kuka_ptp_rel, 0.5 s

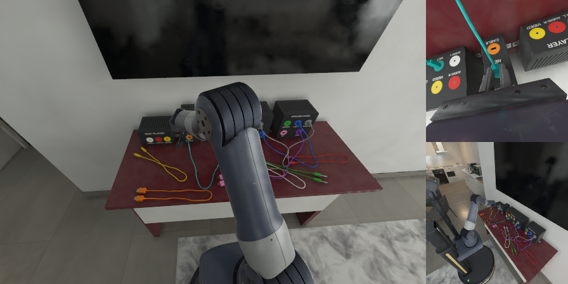R joints -25 43 78 -39 27 57, 658 206 119, 65 -2 -76, 3 100 0, 15. Torso joints 403. Base. Head -6 46. Camera 22 146 676, 69 -7 -72, -10 -100 0

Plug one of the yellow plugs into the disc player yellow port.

PTP_REL {A1 -0.09, A2 -0.36, A3 0.32, A4 0.09, A5 0.13, A6 -0.07}
GRIP(29.7)
